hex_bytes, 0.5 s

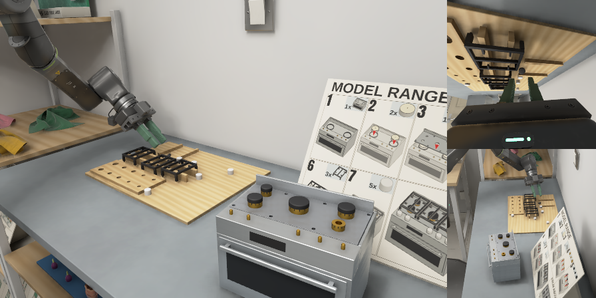R -201 332 945, 63 72 -28, 40 0 91, 27. Base. Camera 393, -1 36 93, 100 4 0

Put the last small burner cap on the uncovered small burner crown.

869811857800800800C08800800800
